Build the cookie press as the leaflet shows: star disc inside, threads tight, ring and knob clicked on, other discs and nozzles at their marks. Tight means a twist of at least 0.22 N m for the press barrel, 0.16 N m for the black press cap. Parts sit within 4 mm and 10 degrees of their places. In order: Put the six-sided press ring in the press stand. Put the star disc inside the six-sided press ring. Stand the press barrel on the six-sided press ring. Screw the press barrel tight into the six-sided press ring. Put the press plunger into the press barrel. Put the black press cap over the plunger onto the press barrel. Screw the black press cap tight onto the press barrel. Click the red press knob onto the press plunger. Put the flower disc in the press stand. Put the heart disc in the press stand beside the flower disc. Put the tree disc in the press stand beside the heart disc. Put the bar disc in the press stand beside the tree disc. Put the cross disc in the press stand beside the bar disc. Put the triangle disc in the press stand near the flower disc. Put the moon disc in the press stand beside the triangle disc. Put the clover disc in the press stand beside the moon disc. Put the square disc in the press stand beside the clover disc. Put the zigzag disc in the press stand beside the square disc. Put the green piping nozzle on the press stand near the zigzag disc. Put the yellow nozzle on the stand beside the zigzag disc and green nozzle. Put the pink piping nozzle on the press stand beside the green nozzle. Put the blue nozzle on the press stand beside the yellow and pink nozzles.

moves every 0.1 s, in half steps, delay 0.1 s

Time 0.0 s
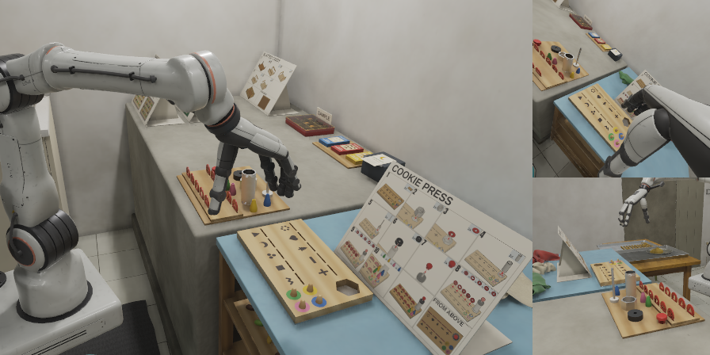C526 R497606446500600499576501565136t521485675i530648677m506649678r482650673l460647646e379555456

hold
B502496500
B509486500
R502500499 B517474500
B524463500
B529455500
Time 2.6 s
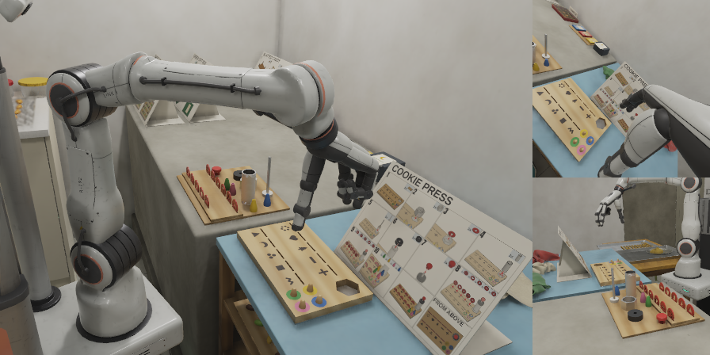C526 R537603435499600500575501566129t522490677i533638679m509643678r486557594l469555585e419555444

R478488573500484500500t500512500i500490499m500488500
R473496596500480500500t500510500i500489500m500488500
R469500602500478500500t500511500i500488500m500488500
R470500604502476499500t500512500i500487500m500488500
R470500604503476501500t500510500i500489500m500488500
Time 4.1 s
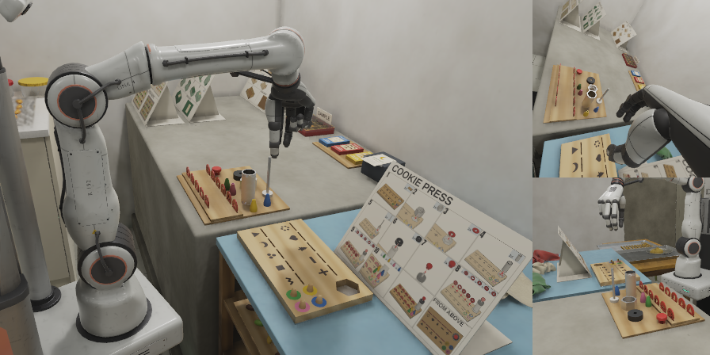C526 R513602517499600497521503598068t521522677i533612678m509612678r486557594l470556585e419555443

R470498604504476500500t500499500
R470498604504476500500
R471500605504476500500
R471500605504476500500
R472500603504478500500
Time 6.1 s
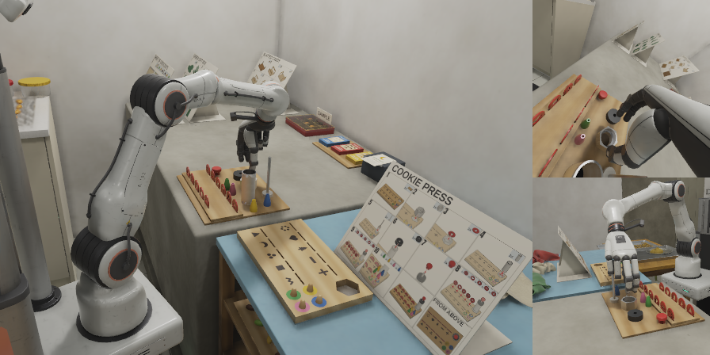C526 R494653585500600499468501595070t521521677i533612678m509612678r486557594l470556585e447566477

R503532497
hold
hold
hold
hold
hold
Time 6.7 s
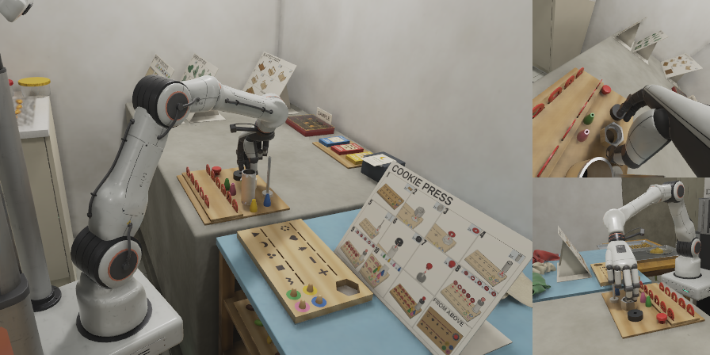C526 R494657585500600499468501595070t521521677i533612678m509612678r486557594l470556585e447566477

R500496496
hold
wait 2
R500518496t500504500i500497500m500497500
R500534496501502497500t500505500i500495500m500495500
R501534497t500505500i500495500
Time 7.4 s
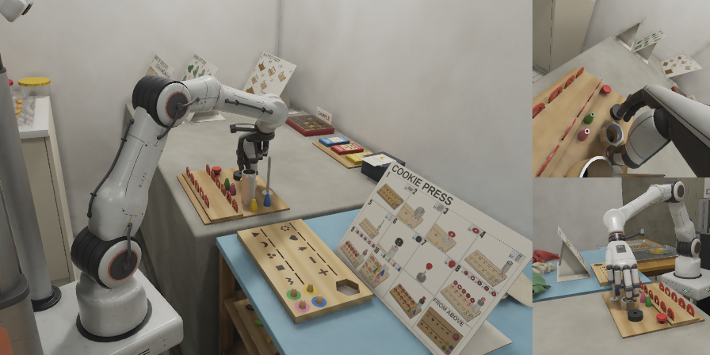C526 R494660585500600499468501595066t521523677i533611678m509611678r486557594l470556585e448566477

R499520498t500504500i500495500m500495500
Rt500504500i500495500m500495500
Rt500504500i500495500m500495500
Rt500504500i500495500m500495500
Rt500504500i500495500m500495500
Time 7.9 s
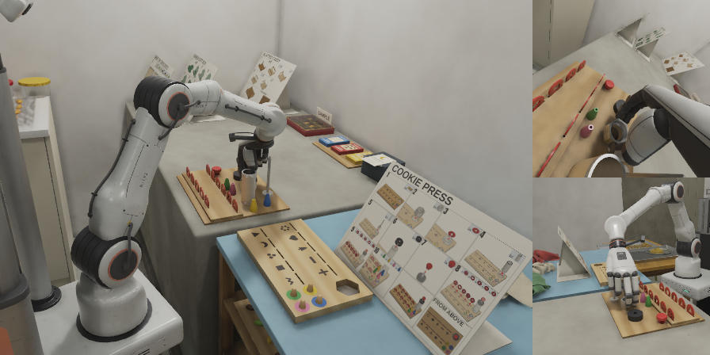C526 R494664585501600499469501595053t522529677i533603678m509603678r486557594l470556585e448566478

Rt500504499i500498499m500499499
Rt501514497i500495499m500495498r500500497l500500497
Rt501523495i499491498m500491497r500500496l501500496
R501494497t502525495i499488498m500489497r500500496l501501496
R499484498i498487497m500487496r500500496l501501496
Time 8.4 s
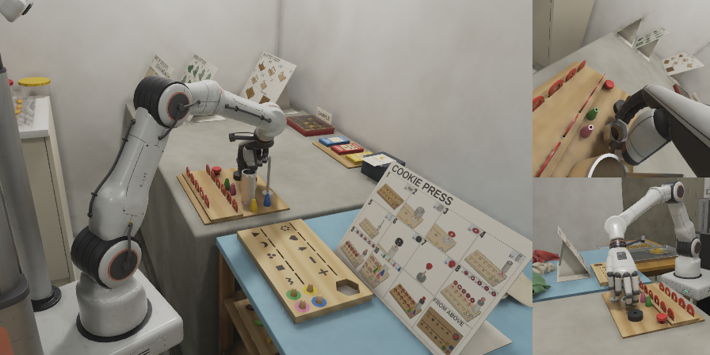C526 R494663585501600499469501595049t522532676i534602678m509602678r486557590l470556581e448566478

R499472498t502524494r500500496l501501496
R499464498i499487497r500500496
R500464496r500501496l500501497
R501478497
R499492498r499501496l500501497
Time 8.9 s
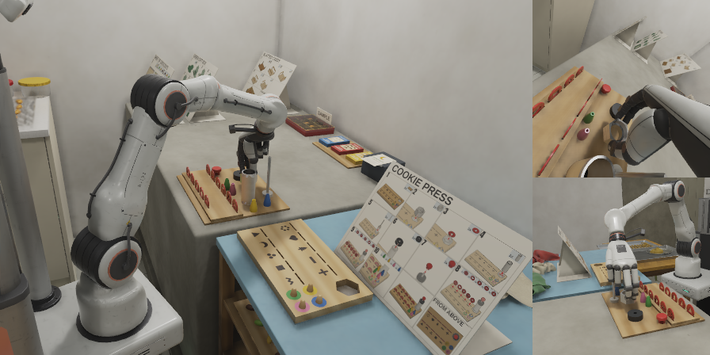C526 R495656585501600500469501595048t522532676i534601678m509601677r487558584l470558576e447565476

hold
Rr499501497l500501497
hold
Rr500502498
R499494498
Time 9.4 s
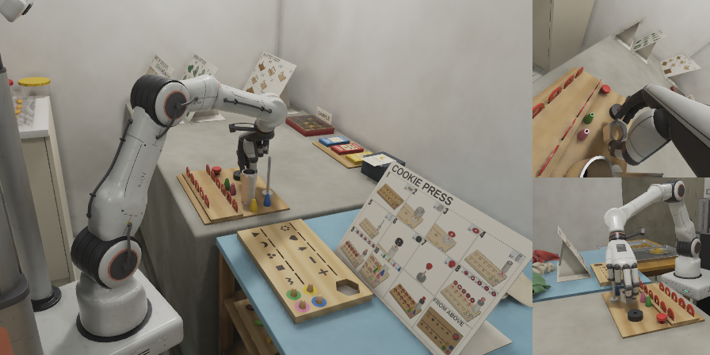C526 R494656585501600500469501595048t522532676i534601678m509601677r486559580l469559573e447565476

R499476498
R499456498
R501428497
R499410494
R502400481500504500500
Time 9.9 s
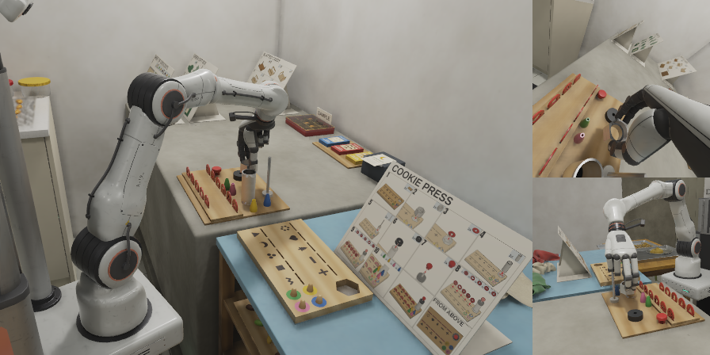C526 R494642585501600500469501595048t522532676i534601678m509601677r486560580l469559572e445564474

R506408464498512501500
R510438436499524503500
R514472415499532503500
R517490402500536500500
R517496402500536500500
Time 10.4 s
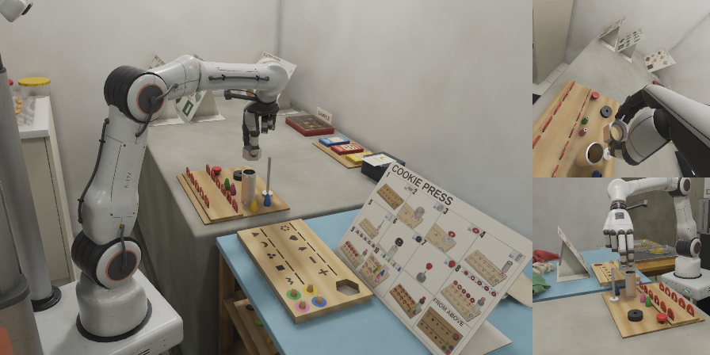C526 R498628567500600500492500600048t522532676i534601678m509601677r486560580l469559572e435557458

R518500404498536501500
R518500404497536499500
R516498405497534499500
R518498404496534500500
R521500407496534500500
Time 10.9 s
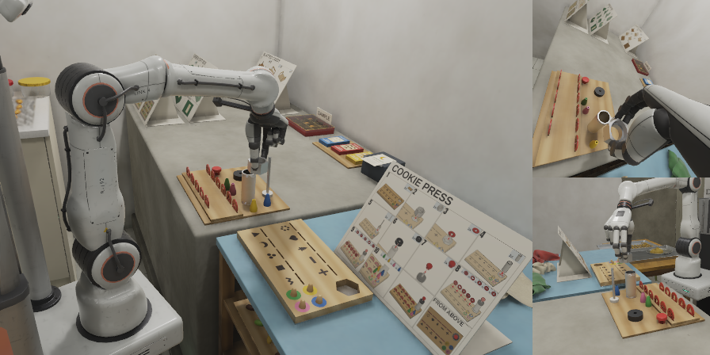C526 R503628541500600501526500597048t522532676i534601678m509601677r486560580l469559572e419555442

R525500410497536499500
R528500411498536501500t503524494r499501499
R532500411496536500500
R535500414496536500500
R540500414496536500500
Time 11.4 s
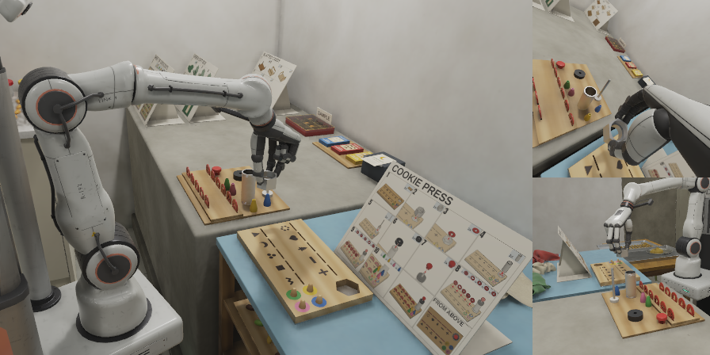C526 R511628517499600501557500582048t522532676i534601678m509601677r485560579l469559572e407556436

R543500415497534499500
R544500418497534499500
R547500419496536500500
R550500422496536500500
R557500422497536499500
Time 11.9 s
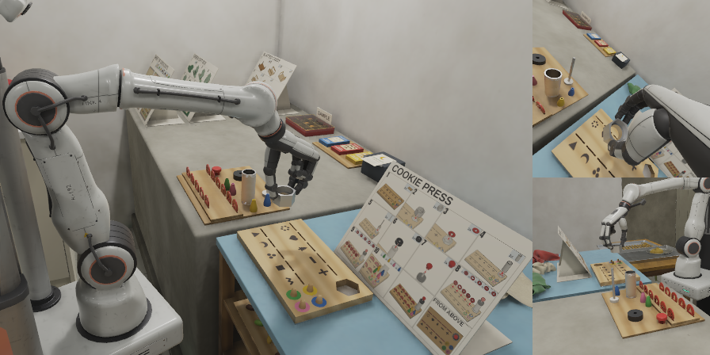C526 R523628495499600501581501559048t523532676i534601678m509601677r485560579l469559572e402557437

R559500423497536499500
R560500424496536500500
R561500426496536500500
R565500426497536499500
R565500426497536497500
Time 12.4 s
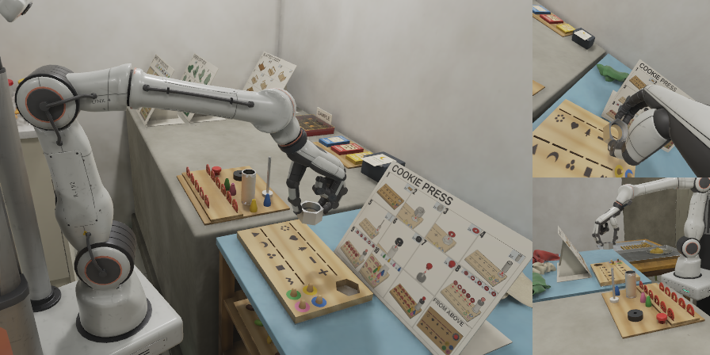C526 R539628475498600501596502528048t523532676i534601678m509601677r485560579l469559572e408556441

R565500426497536497500
R564502429497536499500
R563512430497536499500
R559528432497534497500
R542560452497522497500
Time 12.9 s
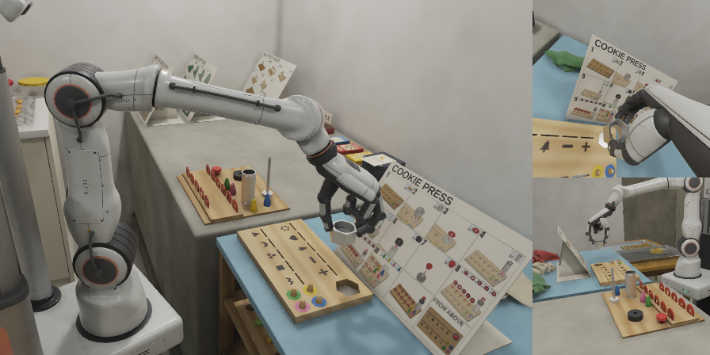C526 R556631456498600502600502495048t523532676i534601678m509601677r485560579l469559572e421555444

R522590477497512499500
R507600492
R501592497
R500574500
R500548500
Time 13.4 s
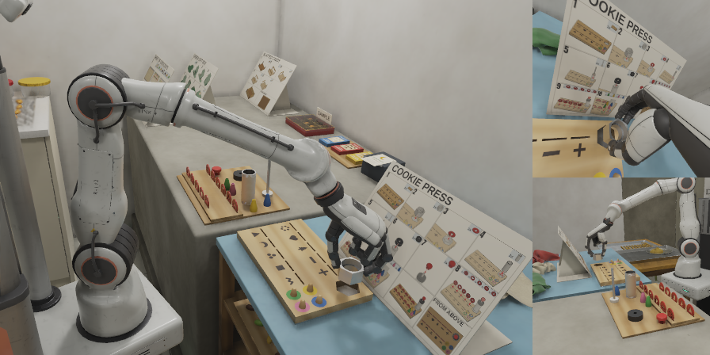C526 R559654453498600501599502490048t523532676i534601678m509601677r485560579l469559572e429555444

R498524501
hold
R500498500499500498500
hold
hold
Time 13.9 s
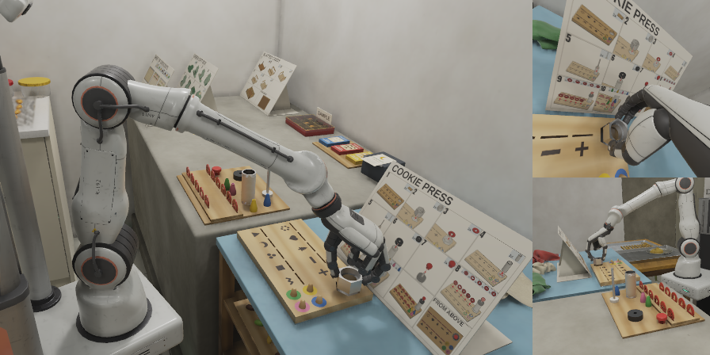C526 R559657453499600500599501490048t523532676i534601678m509601677r485560579l469559572e430555444

hold
hold
R498500501
hold
hold
R498498501
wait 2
R501502502498500505500
R503504503499498512500
R504504505499498513500
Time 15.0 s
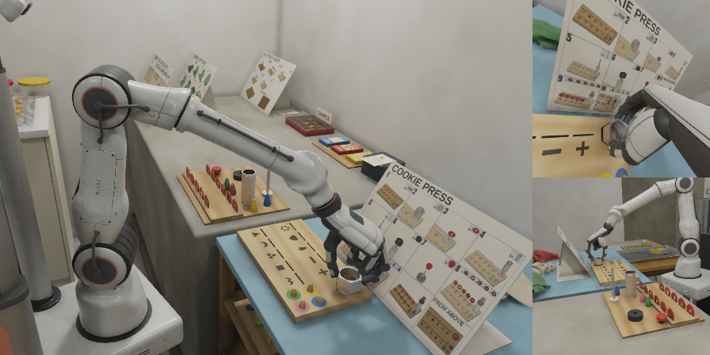C526 R559658453496600500599504490048t523532676i534601678m509601677r485560579l469559572e432556444

R502504504500498511500
R501504502501498506500
R500504500
R502502499
R504498498499500498500
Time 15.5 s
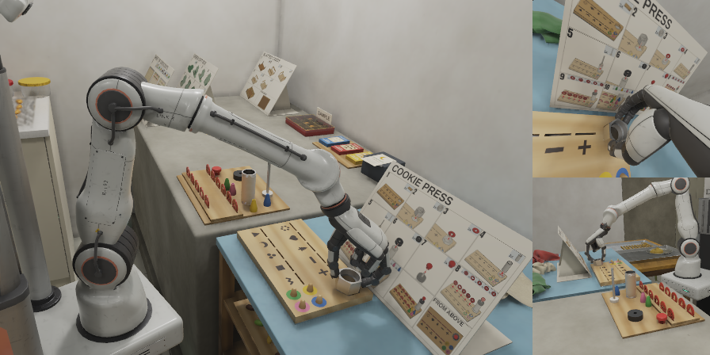C526 R559660454489599500599511492048t523532676i534601678m509601677r485560579l469559572e436556444

R502498499498500495500
R496500502499500492500
R494502501500500489500
R493502499500500489500
R494502501500500491500
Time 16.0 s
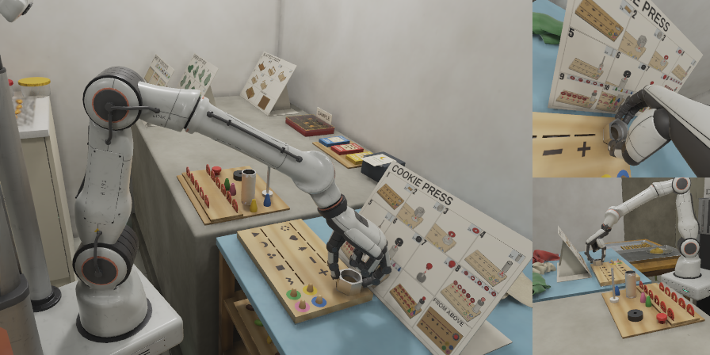C526 R560660453496600499600504491048t523532676i534601678m509601677r485560579l469559572e433556444

R494504501499500494500
hold
hold
hold
R498504501
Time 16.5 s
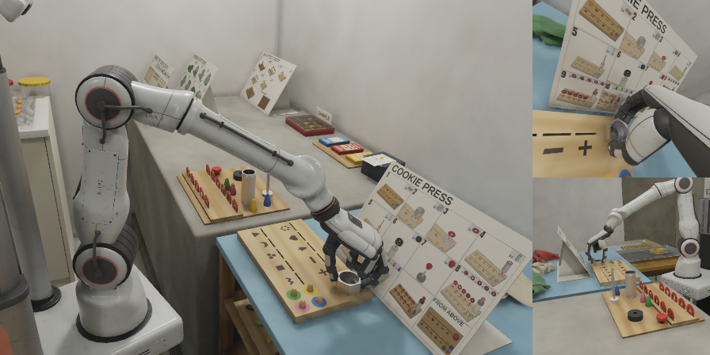C526 R559661454499600498600501492048t523532676i534601678m509601677r485560579l469559572e431555444

R498512501
R499514498
R499508498
R498502501
R498500501
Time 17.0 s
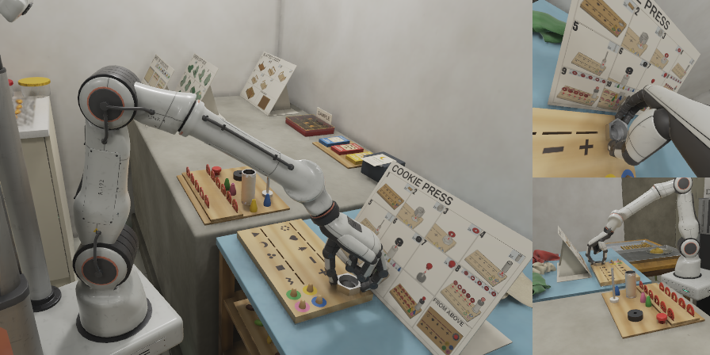C526 R559663454499600499600501492048t523532676i534601678m509601677r485560579l469559572e432556444

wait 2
Rt500512498i499493499m500494499
R498500501t499500500i500499500m500499500
Rt500499500i500501500m500501500
R497500499t500499500i500502500m500502500
R497498499502502499500t500499500i500502500m500502500
R497494499t500498500i500503500m500502500
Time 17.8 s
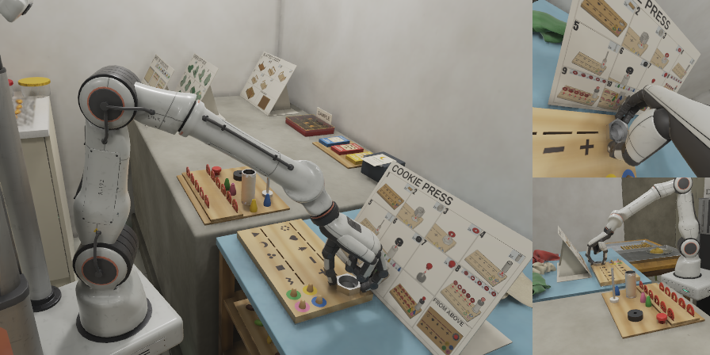C526 R559664454499600499600501491053t522529677i534603678m509603678r485560579l469559572e432556444

Rt500493500i500507500m500506500r500500504l501498504
Rr500498505l500498504
Rt499496500i500503500r500497510l501497508
Rl500499505
Rt499505500i499497500m500497500r500499509l501499507
